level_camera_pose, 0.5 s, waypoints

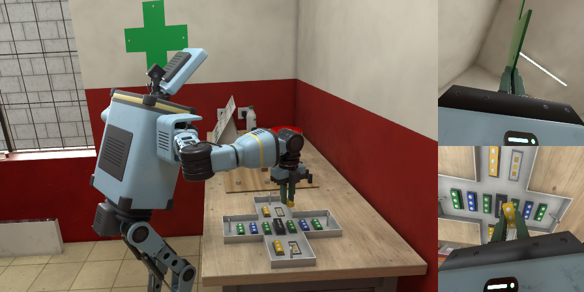R 210 528 970, -1 100 0, 91 1 42, 19. L -327 158 1827, 3 -100 7, -32 -8 -94, 4. Base. Camera 635, -1 32 95, 100 5 0
R553632492499600500591501542019 L418540707503400507468492406004 B500500500

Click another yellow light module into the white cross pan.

R553636466499600499600501508000 L418539707503400507468492406000
